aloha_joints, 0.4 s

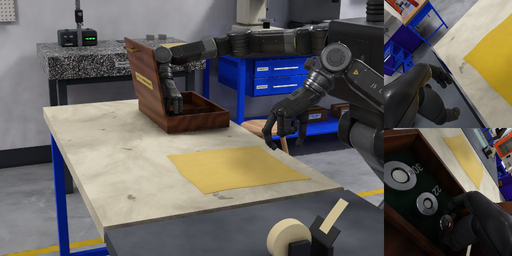R joints 83 57 -89 55 129 -81 -110, 517 -412 28, 17 3 -98, -14 99 0, 29, tips 14 24 124, 25 68 125, 5 68 125, -10 43 56, -22 42 51. L joints 48 55 -28 121 56 -92 34, 459 266 141, 0 0 -100, -99 16 0, 50, tips 15 -14 124, 23 -80 126, 6 -79 125, -10 -40 66, -21 -39 60. Torso joints 287. Base. Camera 1103 1321 535, -34 -90 -28, -93 36 0
[0.839, 0.952, -0.480, 2.119, 0.984, -1.603, 0.590, 0.52, 0.015, -0.014, 0.124, 0.023, -0.080, 0.126, 0.006, -0.079, 0.125, -0.010, -0.040, 0.066, -0.021, -0.039, 0.060, 1.443, 0.999, -1.561, 0.963, 2.251, -1.409, -1.918, 0.30, 0.014, 0.024, 0.124, 0.025, 0.068, 0.125, 0.005, 0.068, 0.125, -0.010, 0.043, 0.056, -0.022, 0.042, 0.051, 0.287, 0.000, 0.000, 0.000]

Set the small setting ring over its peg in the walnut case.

[0.878, 0.805, -0.604, 2.135, 0.809, -1.688, 0.744, 0.44, 0.015, -0.022, 0.124, 0.023, -0.076, 0.125, 0.006, -0.077, 0.125, -0.010, -0.040, 0.065, -0.021, -0.040, 0.059, 1.443, 1.011, -1.559, 0.983, 2.249, -1.389, -1.886, 0.32, 0.014, 0.023, 0.124, 0.025, 0.070, 0.125, 0.005, 0.069, 0.125, -0.011, 0.042, 0.056, -0.022, 0.042, 0.051, 0.287, 0.000, 0.000, 0.000]
